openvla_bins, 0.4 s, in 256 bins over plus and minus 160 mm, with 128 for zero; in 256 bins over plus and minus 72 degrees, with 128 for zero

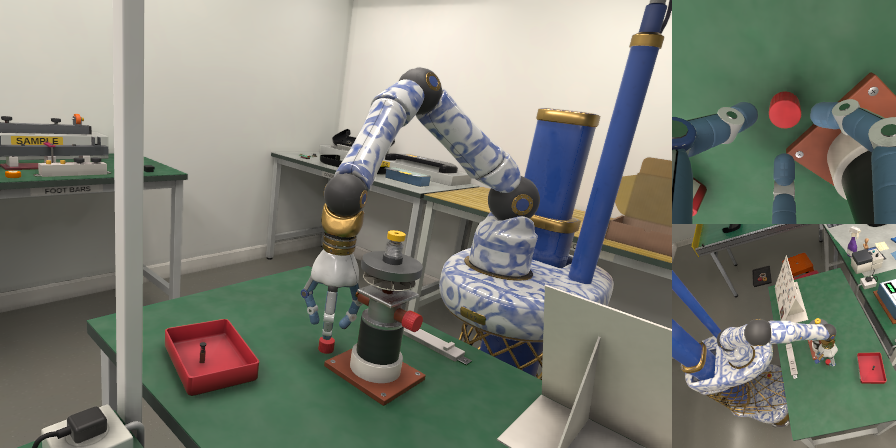R -14 188 880, -12 95 28, 82 25 -51, 46, tips 0 -31 147, 27 16 146, -27 16 147. Base. Camera 1225, 12 -96 -27

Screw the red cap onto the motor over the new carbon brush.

127 143 131 128 128 128 73 128 130 128 126 127 128 130 126 127 128 128 128
